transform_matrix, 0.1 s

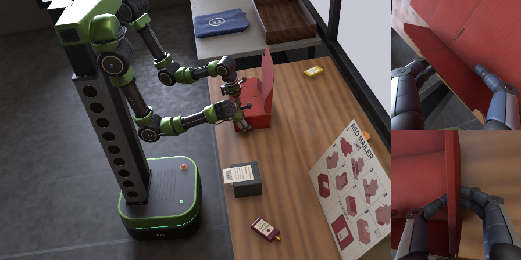R 557 -138 33, 43 16 -89, 9 -99 -13, 15, tips 0 -17 143, 12 15 145, -12 15 144. L 493 48 49, -14 45 -88, 54 -71 -45, 73, tips 0 46 145, 12 -45 147, -12 -44 146. Base. Camera 518 -1466 1235, -11 74 -67, 99 2 -15
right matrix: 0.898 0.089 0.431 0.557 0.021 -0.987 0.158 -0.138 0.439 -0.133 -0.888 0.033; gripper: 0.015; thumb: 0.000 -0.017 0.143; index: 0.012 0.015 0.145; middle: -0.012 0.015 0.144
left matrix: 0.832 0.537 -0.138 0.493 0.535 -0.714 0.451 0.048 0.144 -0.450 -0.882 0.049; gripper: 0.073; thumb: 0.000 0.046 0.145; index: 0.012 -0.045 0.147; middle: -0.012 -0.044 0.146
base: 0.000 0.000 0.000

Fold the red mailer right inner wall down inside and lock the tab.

right matrix: 0.898 0.119 0.423 0.557 0.022 -0.974 0.228 -0.140 0.439 -0.195 -0.877 0.033; gripper: 0.000; thumb: 0.000 0.006 0.131; index: 0.012 -0.005 0.136; middle: -0.012 -0.004 0.137
left matrix: 0.832 0.537 -0.138 0.493 0.535 -0.714 0.452 0.048 0.144 -0.450 -0.881 0.049; index: 0.012 -0.044 0.147; middle: -0.012 -0.044 0.147
base: 0.000 0.000 0.001
